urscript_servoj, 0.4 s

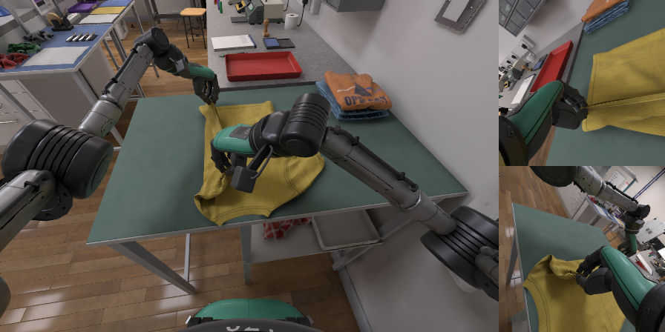R joints 46 29 -50 129 43 -78 19, 391 44 973, 9 12 -99, 59 80 15, 0, tips 16 44 122, 21 59 125, 4 56 125, -12 52 122, -28 53 110. L joints 72 11 -30 40 59 -71 -43, 701 129 943, 3 -4 -100, -64 77 -5, 0, tips 17 -45 121, 22 -59 125, 4 -57 124, -12 -54 122, -27 -56 110. Torso joints 266. Base. Head 0 45. Camera 124 0 1315, 63 0 -77, 0 -100 0
servoj([0.8038, 0.5136, -0.8767, 2.2433, 0.7592, -1.3565, 0.3266]) # right
rq_move(255) # right
set_thumb([0.016, 0.044, 0.122]) # right
set_index([0.021, 0.059, 0.125]) # right
set_middle([0.004, 0.056, 0.125]) # right
set_ring([-0.012, 0.052, 0.122]) # right
set_little([-0.028, 0.053, 0.110]) # right
servoj([1.2636, 0.2003, -0.5188, 0.6985, 1.0255, -1.2339, -0.7481]) # left
rq_move(255) # left
set_thumb([0.017, -0.045, 0.121]) # left
set_index([0.022, -0.059, 0.125]) # left
set_middle([0.004, -0.057, 0.124]) # left
set_ring([-0.012, -0.054, 0.122]) # left
set_little([-0.027, -0.056, 0.110]) # left
set_torso([0.266])
set_base([0.000, 0.000, 0.0000])
set_head([-0.0012, 0.7845])

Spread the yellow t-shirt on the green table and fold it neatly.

servoj([0.7253, 0.5904, -0.8629, 2.2860, 0.7030, -1.2904, 0.3448]) # right
set_thumb([0.018, 0.059, 0.116]) # right
set_index([0.021, 0.046, 0.120]) # right
set_middle([0.004, 0.052, 0.123]) # right
servoj([1.2603, 0.1856, -0.5221, 0.6830, 1.0198, -1.2148, -0.7511]) # left
set_thumb([0.018, -0.057, 0.116]) # left
set_index([0.021, -0.047, 0.121]) # left
set_middle([0.004, -0.054, 0.122]) # left
set_base([0.000, 0.000, -0.0003])
